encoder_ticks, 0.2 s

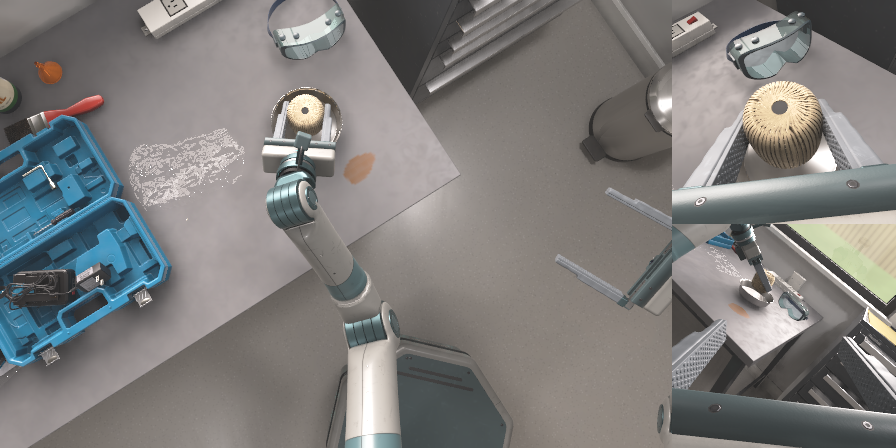R joints 32 21 -16 115 79 -64 128, 628 -27 973, 35 92 -18, 87 -25 42, 128. L joints 38 3 35 100 5 -85 152, 759 503 845, 79 12 -60, 15 -99 0, 71. Torso joints 606. Camera 479 380 1800, 7 2 -100, 22 -98 0
2414,2292,1865,3355,2942,1316,3502,128,2485,2078,2449,3185,2102,1078,3773,71,606

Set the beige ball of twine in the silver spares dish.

2414,2292,1865,3355,2943,1316,3502,128,2483,2077,2450,3184,2103,1083,3772,62,606
